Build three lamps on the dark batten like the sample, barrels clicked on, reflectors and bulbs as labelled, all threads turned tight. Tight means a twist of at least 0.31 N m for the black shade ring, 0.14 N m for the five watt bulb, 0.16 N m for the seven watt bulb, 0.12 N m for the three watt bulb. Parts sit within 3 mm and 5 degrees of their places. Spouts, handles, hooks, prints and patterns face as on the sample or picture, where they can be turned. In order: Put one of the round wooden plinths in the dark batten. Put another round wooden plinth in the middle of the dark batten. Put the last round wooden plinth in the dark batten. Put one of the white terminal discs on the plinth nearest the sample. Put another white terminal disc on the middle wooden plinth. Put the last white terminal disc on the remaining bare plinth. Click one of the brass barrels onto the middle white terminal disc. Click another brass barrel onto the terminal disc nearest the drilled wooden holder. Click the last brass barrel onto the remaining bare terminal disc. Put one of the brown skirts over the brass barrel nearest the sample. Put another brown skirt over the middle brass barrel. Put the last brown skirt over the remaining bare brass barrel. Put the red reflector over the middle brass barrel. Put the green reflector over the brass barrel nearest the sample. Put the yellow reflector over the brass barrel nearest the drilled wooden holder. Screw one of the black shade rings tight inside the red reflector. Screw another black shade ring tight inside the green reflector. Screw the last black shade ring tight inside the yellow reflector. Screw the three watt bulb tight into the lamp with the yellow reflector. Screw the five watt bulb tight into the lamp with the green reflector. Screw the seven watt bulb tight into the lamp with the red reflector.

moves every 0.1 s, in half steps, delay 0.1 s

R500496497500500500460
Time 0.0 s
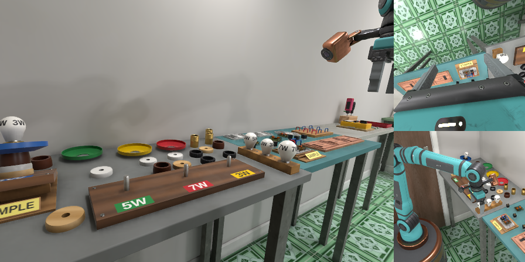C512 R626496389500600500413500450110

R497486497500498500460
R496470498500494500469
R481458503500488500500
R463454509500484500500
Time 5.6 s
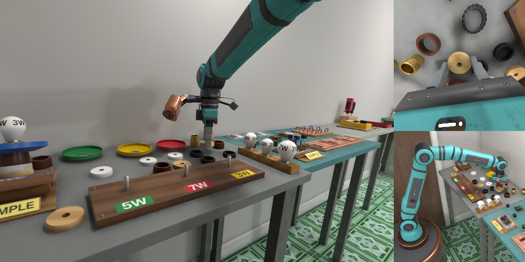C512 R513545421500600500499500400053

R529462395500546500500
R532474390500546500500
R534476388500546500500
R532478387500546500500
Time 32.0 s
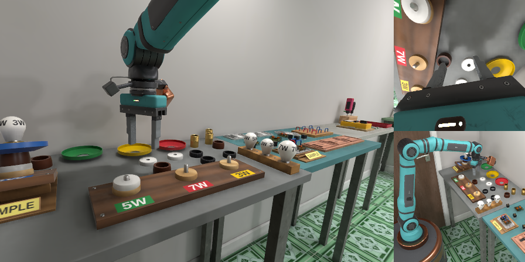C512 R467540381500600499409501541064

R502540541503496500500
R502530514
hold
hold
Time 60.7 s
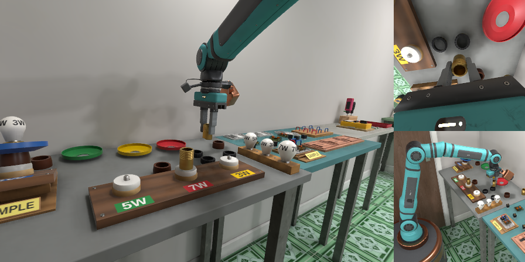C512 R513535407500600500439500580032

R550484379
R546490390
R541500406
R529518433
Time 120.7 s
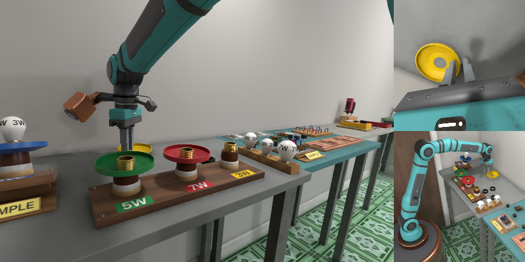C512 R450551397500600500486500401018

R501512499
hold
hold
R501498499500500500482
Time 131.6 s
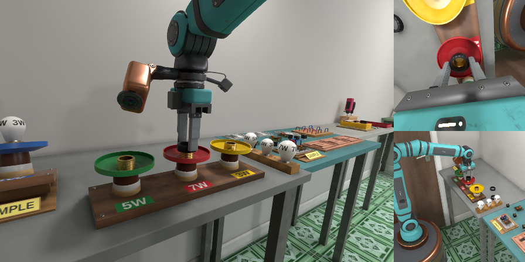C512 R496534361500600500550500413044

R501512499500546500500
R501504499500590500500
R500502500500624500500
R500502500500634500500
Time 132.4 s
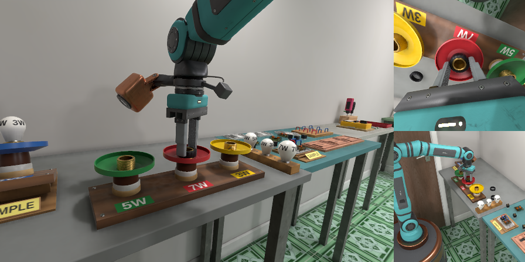C512 R496536361500600500441500419044

R501502501501560501500
R501502501501548501500
R501502501500546500500
R501502501500544500500
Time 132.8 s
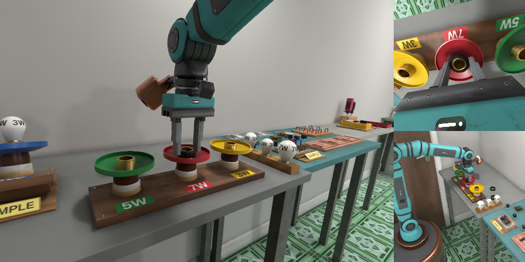C512 R496536361500600500415500447044

R501502501500556500500
R501502501500586500500
R501502501500614500500
R501502501500632500500
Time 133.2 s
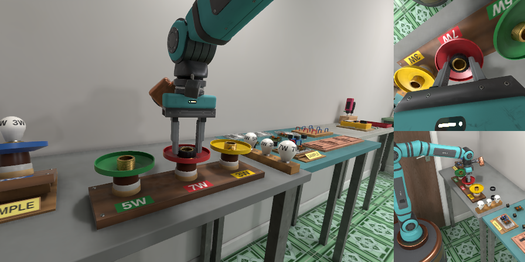C512 R496536361500600499401500485044

R501502501501636499500
R501502501501638499500
R503502500501638499500
R503502500501638499500
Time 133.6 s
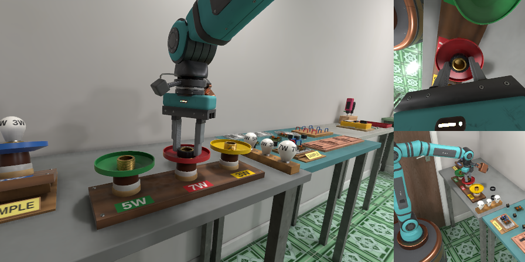C512 R496537361499600499421500562044

R503502500501636499500
R503502500500636497500
R503502500499636499500
R503502500499638499500
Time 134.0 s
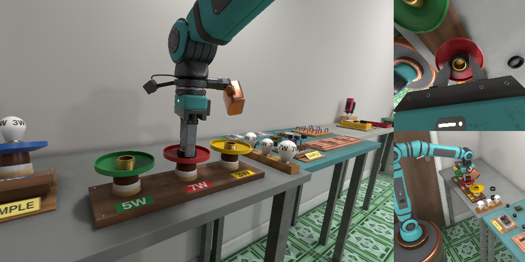C512 R496537361499600500493500600044

R503500500499636499500
R503500500499614499500
R503500500499578499510
R503500500500542500500
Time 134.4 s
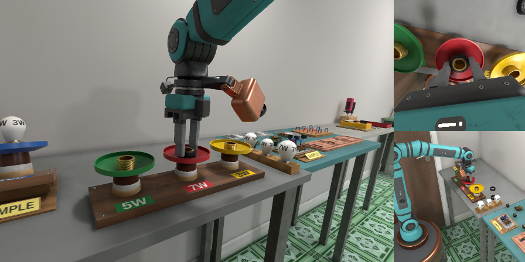C512 R496537361500600500564500577044

hold
hold
hold
hold
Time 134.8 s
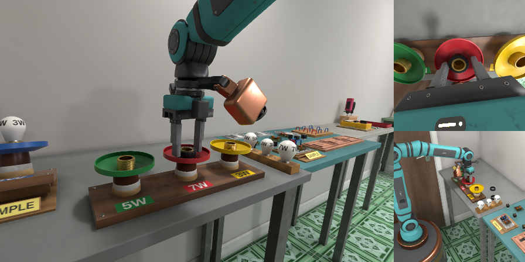C512 R497537361500600500572500569054

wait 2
R500498497500456500500
R500498497500410500500
R501498499500374500500
R501498499500368500500
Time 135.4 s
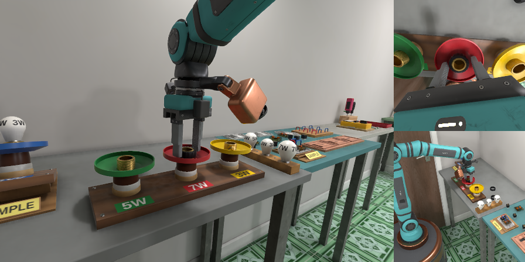C512 R496537361500600500547500588054

R501498499500366500500
R499498499500366500500
R500496500501366501500
R500496500501368501500
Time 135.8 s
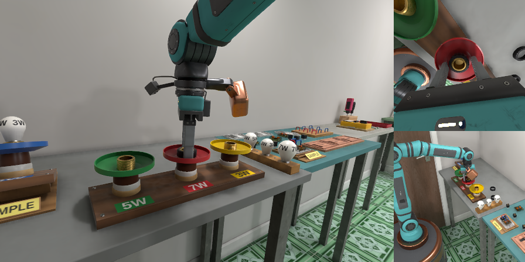C512 R496537361500600499468501595054

R501496499501368501500
R500498497503368500500
R500498497501366501500
R500498497501366501500
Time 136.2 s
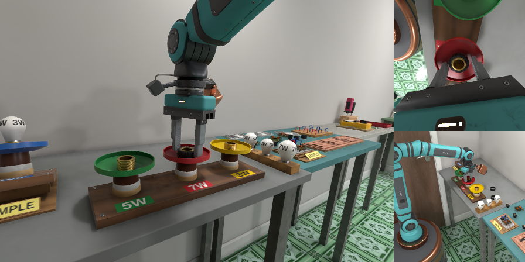C512 R496537361500600500409500542054

R501498499500368500500
R501498499501368501500
R501498499500368500500
R501496499500366503500
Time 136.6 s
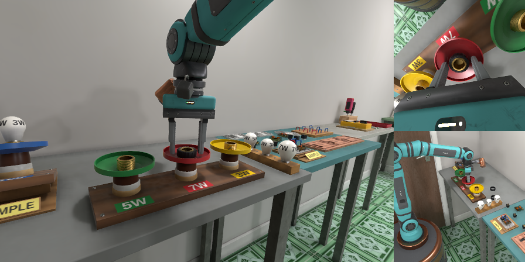C512 R496537361500600500407500463054

R500498497500368500500
R500498497499368501500
R500498497500368500500
R501496499499366501500
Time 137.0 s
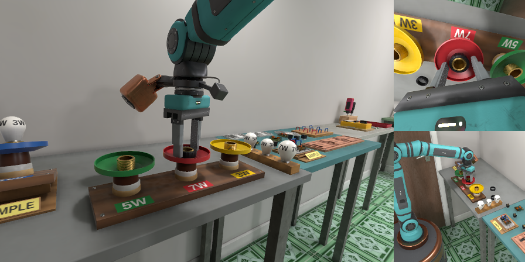C512 R496537361500600500463500407054

R501496499500366500500
R501498499500366500500
R500498500500368500500
R501498499500368500500
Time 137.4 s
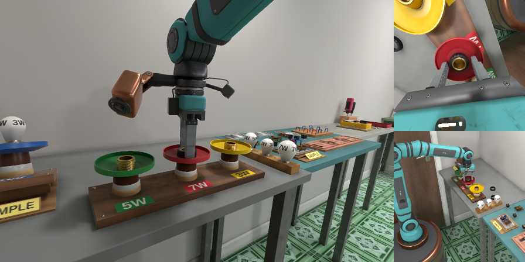C512 R496537361500600500543500410054

R501498499500368500500
R501498499500368500500
R501498499500368500500
R500498500499366499500
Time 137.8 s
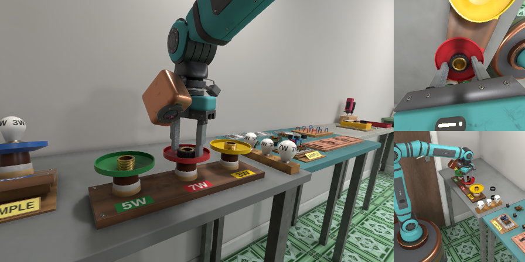C512 R496537361499600500595501469054

R501498499500382500500
R500496500500414500500
R501496499500450500484
R500496497501478499500
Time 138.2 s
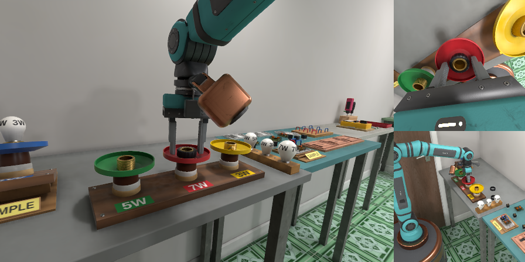C512 R496537361499600500594501534054

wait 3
R500498497500500500493
R500498497500500500504
hold
hold
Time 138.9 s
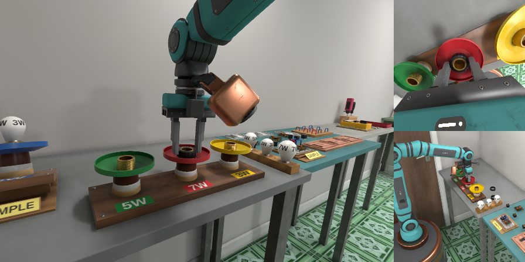C512 R496537361499600500592501540044

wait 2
R500498497499546499500
R500498497499592499500
R500498497499628499500
R500498497499634499500
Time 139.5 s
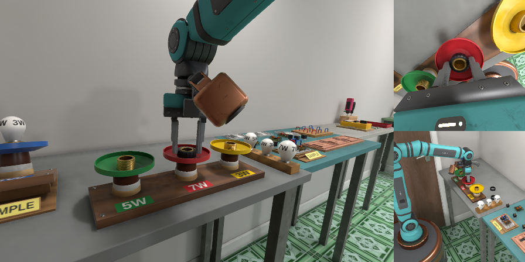C512 R496537361499600500600501499044

R500498497499636499500
R500498497499636499500
R499498499499636499500
R499498499499634499500
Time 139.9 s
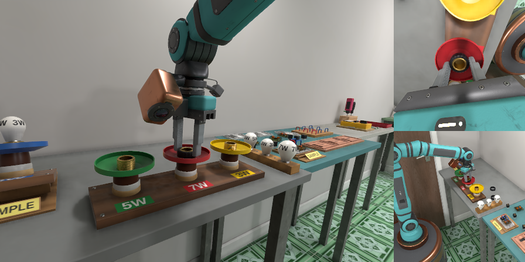C512 R496537361499600500567501426044

R499498499499634499500
R499498499497634500500
R499498499499636501500
R499498499499636501500
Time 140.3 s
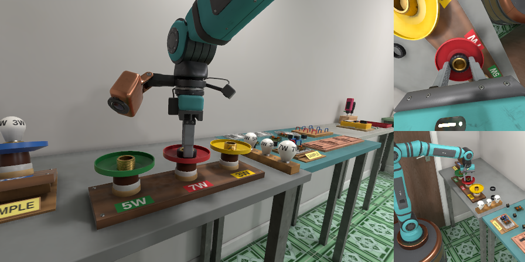C512 R496537361500600501493501400044

R499498499499636501500
R499498499499636501500
R499498499499634501500
R499498499499634501500
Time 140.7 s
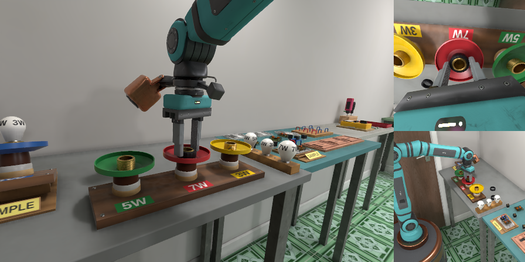C512 R496537361501600500422501437044

R499498499500634503500
R499498499501636501500
R499498499501636501500
R500498500501636501500
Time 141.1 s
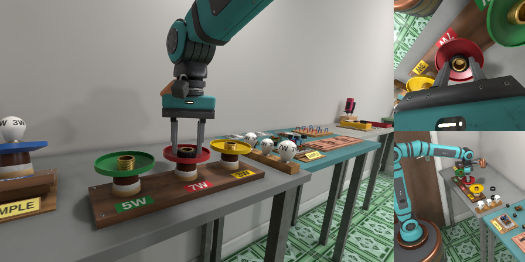C512 R496537361501600500401501514044

R500498500501636501500
R500498500501634501500
R500498500501634501500
R500498500500634500500
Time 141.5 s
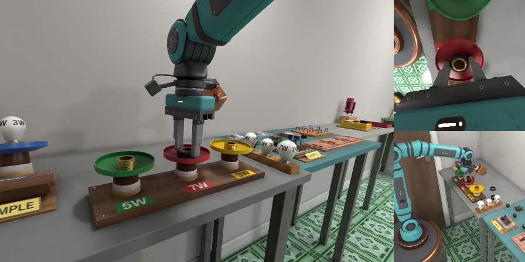C512 R496537361500600499442500582044

R500498500500636500500
R499498499500636500500
R500498497500636500500
R500498497500634500500
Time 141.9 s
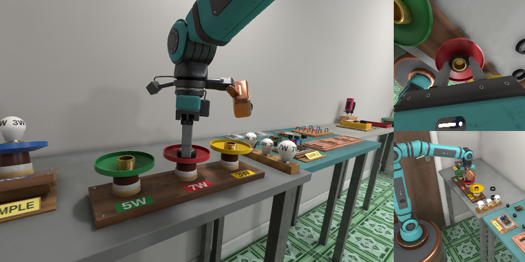C512 R496537361500600500520501598044

R500498497500618500500
R500498497500586500500
R500498497500552500510
hold
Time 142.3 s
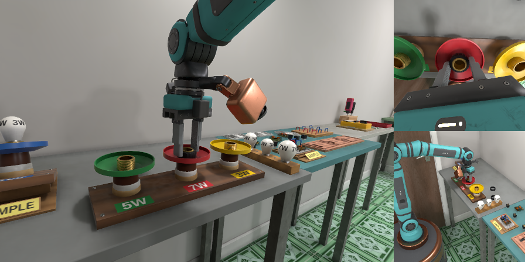C512 R496537361499600500571501570055

hold
hold
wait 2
R501498499500454500500
R501498499500410500500
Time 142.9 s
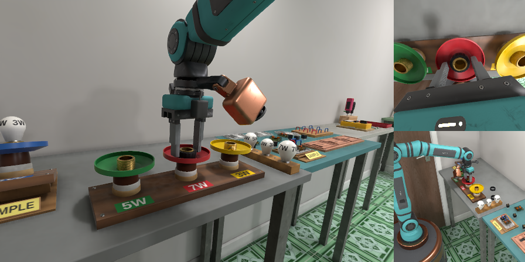C512 R496537361499600500573501568054

R501498501500374500500
R500498500501368499500
R500498500503366500500
R501498499501366501500
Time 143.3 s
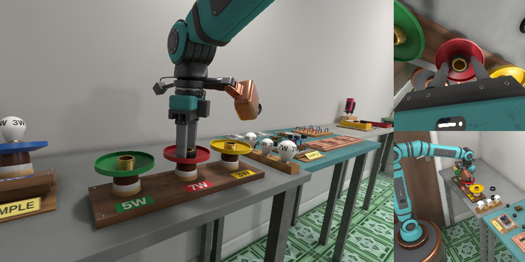C512 R496537361500600499510501600054

R501496499501366501500
R501498499500366500500
R501498499503366500500
R501498499501368501500
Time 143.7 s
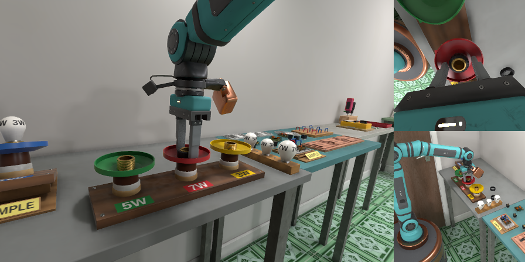C512 R496537361500600499434500575054

R501498499501368501500
R501496499500368500500
R501498499500366500500
R500498497501366501500
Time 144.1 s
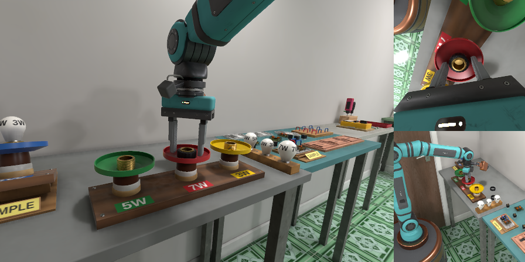C512 R496537361500600500401500514054

R500498497500366503500
R501498499501368501500
R500496500500368500500
R500498500500368500500
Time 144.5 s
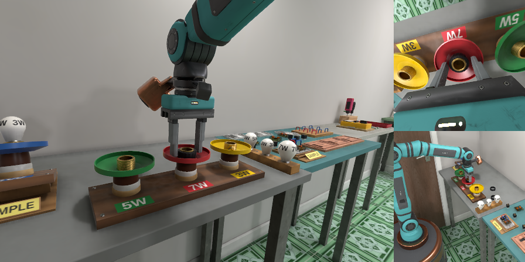C512 R496537361500600500429500429054

R501498499499366501500
R501498499499366501500
R501498499500366500500
R501496499500366500500
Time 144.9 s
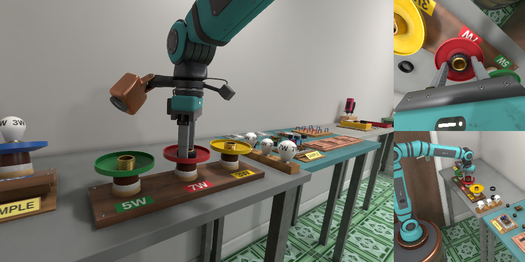C512 R496537361500600500503500400054

R501498499500366500500
R501498499500368500500
R501498499500368500500
R501498499500368500500
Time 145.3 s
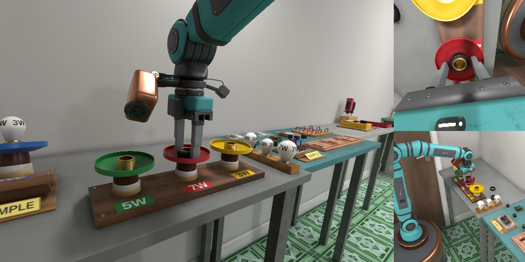C512 R496537361500600500575501434054

R501498499500366500500
R500498500500366500500
R501498499501382499500
R501498499501414499500
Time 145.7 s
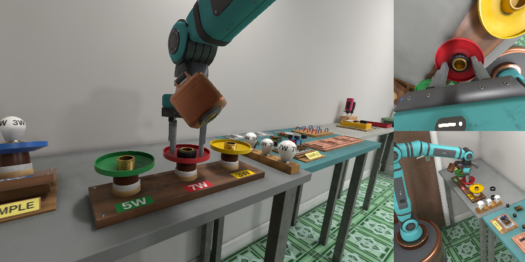C512 R496537361499600500600501509054

R501498499501450499482
R501498499499478499500
hold
hold
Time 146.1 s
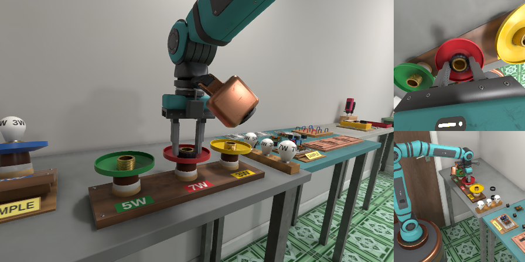C512 R496537361500600500592500540044

hold
hold
R500498500500546500500
R500498500500590500500
R500498500500626500500
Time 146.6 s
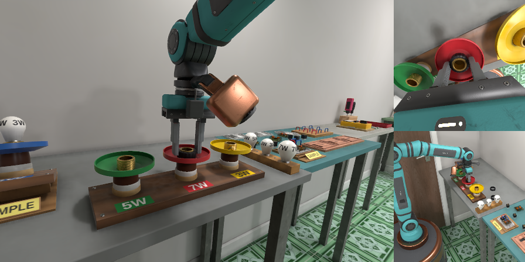C512 R496537361500600500596500527044

R500498500500632500500
R500498500500634500500
R500498500500634500500
R500498500500634500500
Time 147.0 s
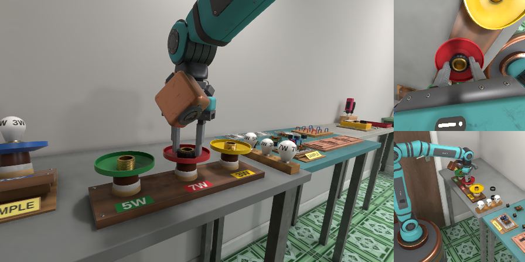C512 R496537361500600500587500450044

R500498500500634500500
R500498500500634500500
R500498500500636500500
R500498500500636500500
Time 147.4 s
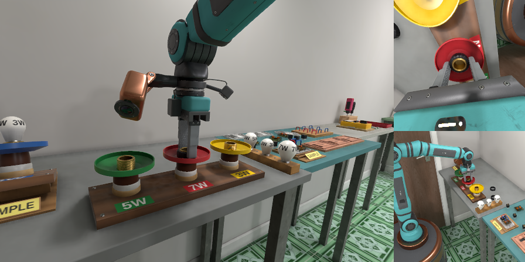C512 R496537361500600500523500403044

R500498500500634500500
R500498500499634501500
R500498500499634501500
R499498501499634501500
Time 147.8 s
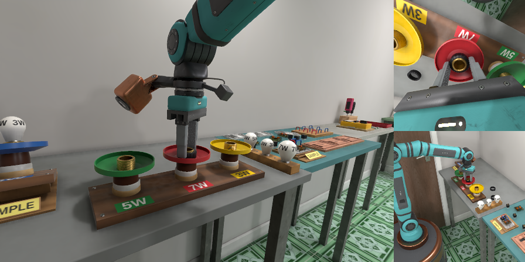C512 R496537361500600500445500417044

R499498501499634501500
R499498501499634501500
R500498503501636501500
R501498501501636501500
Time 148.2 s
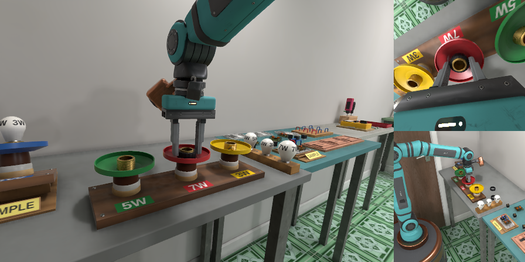C512 R496537361500600499401500483044

R501498501501634501500
R501498501503634500500
R501498501501634499500
R501496501501634499500
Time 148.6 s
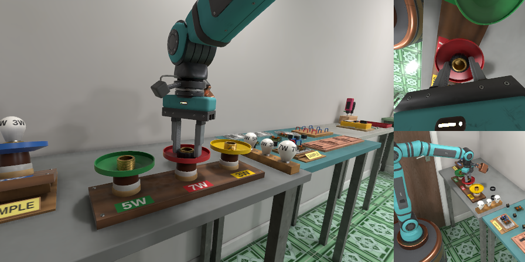C512 R496537361500600499420500560044

R501496501501634499500
R501496501501634499500
R501496501501634499500
R501496501501634499500
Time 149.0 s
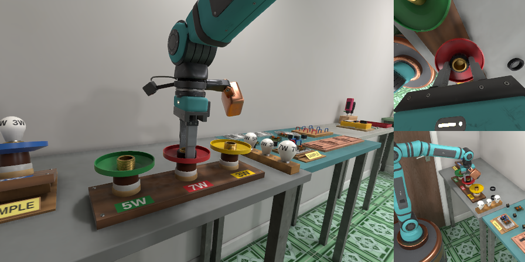C512 R496537361499600500489500599044

R501496501500634500500
R501496501499620499500
R501496501499588499500
R503496500500552500510
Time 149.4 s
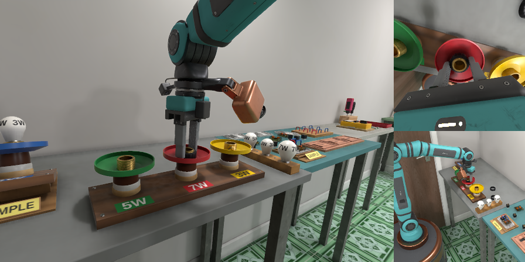C512 R496537361500600500561500579044

R500496500500524500500
R501498499
hold
R501498499
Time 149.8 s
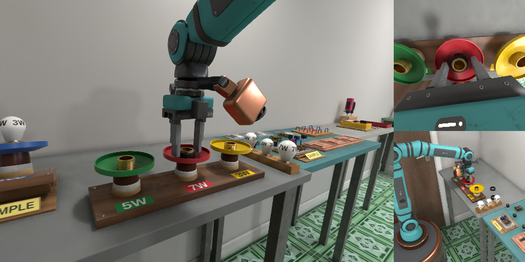C512 R496537361500600500573500568054

hold
hold
R501498499500454500500
R501498499500410500500
R501498499500374500500
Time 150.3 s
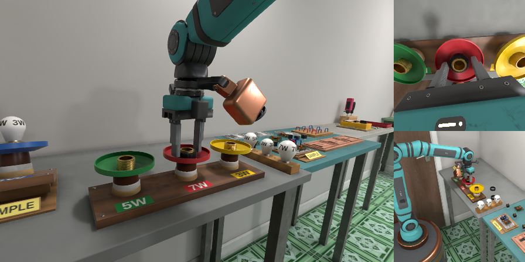C512 R496537361500600499564501577054

R501498499501368501500
R500498497501366501500
R500498497501366501500
R499498499503366500500
